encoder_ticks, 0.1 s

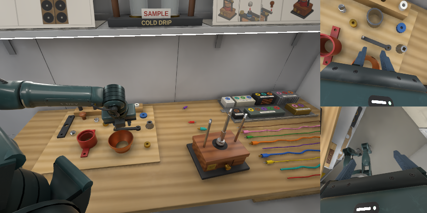R joints -3 117 35 124 -50 98 -134, 290 -298 1080, 0 0 -100, 0 -100 0, 110. L joints 111 86 -124 124 -125 77 92, 398 439 839, 31 34 -89, 73 -68 0, 40. Torso joints 311. Base. Head 35 35. Camera 101 50 1256, 67 46 -58, 57 -82 0
2014,3376,2446,3459,1477,3161,525,110,3308,3022,632,3460,631,2925,3093,40,311,0,0,2048,2442,2451

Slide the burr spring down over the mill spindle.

2014,3376,2446,3459,1477,3161,525,110,3294,3100,654,3380,632,2870,2951,40,311,0,0,2048,2441,2451
